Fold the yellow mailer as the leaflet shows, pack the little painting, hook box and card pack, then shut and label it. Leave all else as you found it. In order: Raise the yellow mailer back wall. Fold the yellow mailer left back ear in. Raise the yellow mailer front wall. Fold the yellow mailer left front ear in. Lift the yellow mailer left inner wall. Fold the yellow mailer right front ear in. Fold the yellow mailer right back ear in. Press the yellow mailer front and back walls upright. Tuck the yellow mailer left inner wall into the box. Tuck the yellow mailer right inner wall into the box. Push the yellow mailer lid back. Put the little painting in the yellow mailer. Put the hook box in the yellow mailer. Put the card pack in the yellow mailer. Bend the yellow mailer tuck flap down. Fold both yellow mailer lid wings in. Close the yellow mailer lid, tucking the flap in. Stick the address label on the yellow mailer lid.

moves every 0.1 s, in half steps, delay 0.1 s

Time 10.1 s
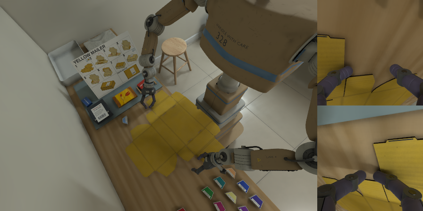C561 R458733378484584448589535528010t500486646i500513646e479645461 L525732284451587504444472422057t500539646i500465646e603635272

R551500549503510498500 L514500515i500492501
R537500535 L512500509i500492501
R525494519500502497500i500505501 L511494507502498499500i500491501
R522468508i500505501 L500468503511490501500i500491501
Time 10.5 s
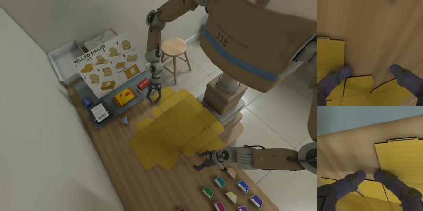C561 R466733385482585450591533524011t500486646i500514647e481645469 L527731287451587505443473423060t500539646i500463647e604635272

R527440499498502497500 L486442501522478503500i500492500
R549450495495504491500i500499500 L477450500535466503500i500501500
R576482494493506485500i500497499 L476476501544460501500i500505499
R588498492492506483500 L473492501548458503500
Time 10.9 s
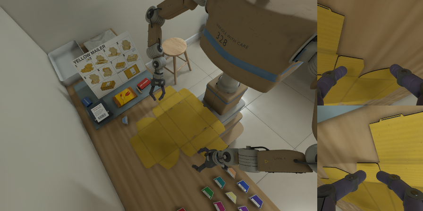C561 R474725384485584448593529521014t500486646i500517647e480642473 L524723287448585513459488410066t500539646i500457647e606632270

R588502492491506485500 L473498501546458504500
R588502492491506485500 L473500501545456503500i500502500
R589504494491508485500e518524501 L474500502545456503500
R589504494491508485500 L474500502546456504500
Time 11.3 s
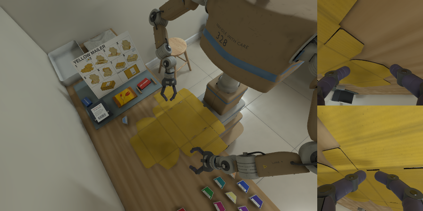C561 R493725383492582444597519515012t500486646i500515647e484647475 L517723287441577523490522403061t500539646i500461646e606637272

R591504493491506485500 L474500502546456504500
R589504494491506485500 L475502504545458503500
R588504495491508485500 L474502502545456503500e493528521
R589502494491508485500 L474500502545456503500
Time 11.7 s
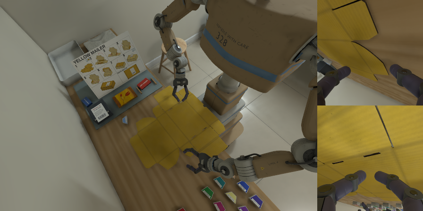C561 R512727381498579439599508508012t500486646i500515647e490653475 L511724288431567528519553418060t500539646i500462647e606644276

R585502495491506485500 L475500504544458504500
R553502497 L487500505528474503500
R520500500498502497500
hold
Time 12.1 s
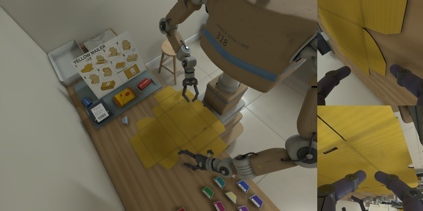C561 R526728380503576435600500504012t500486646i500514647e497659476 L507724288423559526535572440060t500539646i500462647e606650280

hold
hold
L501496502
R498510501t500505500i500495500
R494530499 L498498504
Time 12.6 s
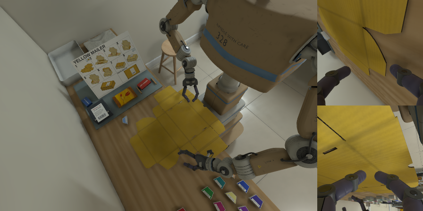C561 R526728380503576435600500504012t500486646i500514647e498660476 L506724288423559526535572440060t500539646i500462647e606650280

R494534499t500505500i500495500 L498500507
R498526501t500505500i500495500 L498500507
R501516502t500505500i500495500 L499500508
R502514503i500495500 L499500508
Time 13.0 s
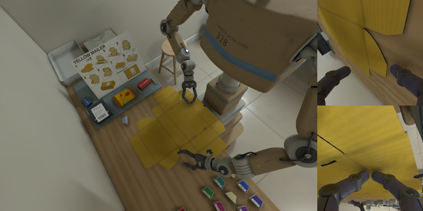C561 R525734379503576435600500504000t500492646i500509647e499661474 L506725289423559526535572440060t500539646i500462647e605650281

R502510503t500504498i500494497 L489498519509502505500
R501504502t500512494i500481490 L474496538527508512500
Rt500521487i500468479 L463494554536510517500
Rt500524486i500466477 L459494558540510519500
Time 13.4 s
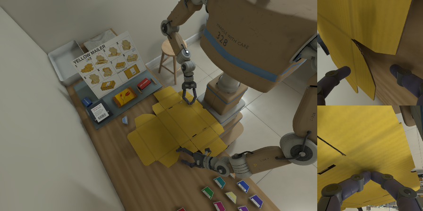C561 R525736379503576435600500504000t500494646i500506646e500662474 L503725293422553533530579446060t500539646i500462647e601652284

R502492503t500516491i500475485 L468494550534510517500
R501476502t500509495i500484492 L485492529517506509500
R498468484496506501500t500502498i500494497
R489474443487520503500t500499499i500498499
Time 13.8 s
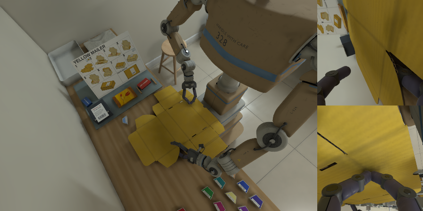C561 R525734380503576435600500504000t500495645i500506646e499661474 L496724303420535548518592464061t500539646i500462647e587656296

R484482411480532503500i500499499 L504498499
R481488398477538503500
R481496411477534503500
R490514445485522504500e538526448
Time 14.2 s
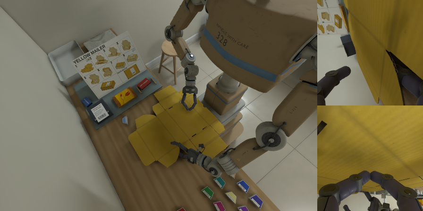C561 R521730363488567427599500484000t500493645i500507646e507669466 L496724303420534548518592464061t500539646i500462647e586656296

R497524477492512503500 Lt500499500
R503526500
R503520510t500503499i500494498 L505486506495504504500
R504516512t500514493i500480488 L514464512484514512500
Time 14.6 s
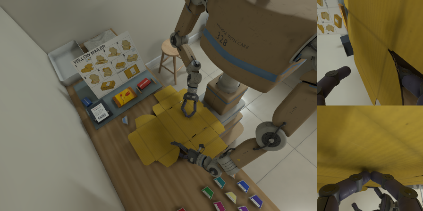C561 R519734355479561423596500473000t500493644i500507646e513673458 L496724303420535548518592464061t500539646i500462647e586656296

Rt500523486i500467477 L526446518476524518500
Rt500525485i500465474 L536442523472528522500t500497500
Ri500465475 L539446528473530524500
Rt500524486 L543452532473530524500t500496500
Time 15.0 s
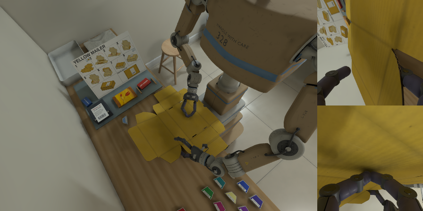C561 R519734355478560423596500473000t500495643i500505645e513673459 L501715306423533554501586449063t500541646i500462647e597653286

L546460533472528522500t500495500e535468460
Rt500495503i500502502 L550466535470528523500
Rt500498503i500499502 L553472535471530525500t500494500
Rt500499503 L554480537474530525500
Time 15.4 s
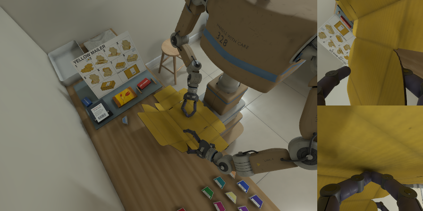C561 R519734356478560423596500473000t500495643i500506645e513673459 L511708313429534562475571434063t500541646i500462647e606646278

Rt500501502 L555488535474528525500t500494499
Rt500509496i500484492 L555498535476526524500
Rt500519489i500469481 L558506536475524527500t500495499
Rt500526483i500460471 L557512534477522528500
